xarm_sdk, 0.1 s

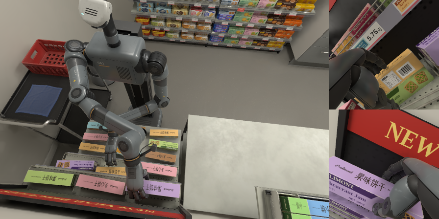R 666 292 508, 19 29 -94, 97 7 21, 47, tips 17 16 123, 27 80 125, 6 79 125, -15 78 121. L 551 35 256, 52 16 -84, -84 -12 -54, 78, tips 17 1 124, 28 -93 125, 6 -94 124, -17 -94 121. Base. Camera 662 366 1254, -44 -7 -89, -18 98 1
right.set_servo_cartesian([665.8, 291.7, 507.7, 167.1, -15.6, 97.8])
right.set_gripper_position(415)
right.move_thumb(17.0, 16.0, 123.3)
right.move_index(26.5, 79.7, 124.8)
right.move_middle(5.6, 79.1, 124.7)
right.move_ring(-15.4, 78.5, 120.9)
left.set_servo_cartesian([551.0, 35.2, 255.9, -147.5, 3.9, -79.2])
left.set_gripper_position(691)
left.move_thumb(16.6, 0.8, 123.7)
left.move_index(27.8, -93.5, 124.8)
left.move_middle(5.6, -93.9, 124.3)
left.move_ring(-16.8, -94.0, 120.7)
base.move(0.0, 0.0, 0.0)

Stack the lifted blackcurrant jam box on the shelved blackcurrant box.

right.set_servo_cartesian([665.7, 291.8, 508.0, 167.1, -15.6, 97.8])
right.set_gripper_position(284)
right.move_thumb(18.8, 31.9, 120.4)
right.move_index(26.5, 69.7, 123.8)
right.move_middle(5.6, 74.9, 123.7)
right.move_ring(-16.4, 76.5, 120.6)
left.set_servo_cartesian([555.9, 36.8, 255.8, -147.6, 3.9, -79.2])
left.set_gripper_position(689)
left.move_thumb(16.7, 0.8, 123.8)
left.move_index(27.6, -93.6, 124.8)
left.move_middle(5.6, -94.0, 124.3)
left.move_ring(-16.8, -94.1, 120.7)
base.move(0.1, 0.0, 0.0)
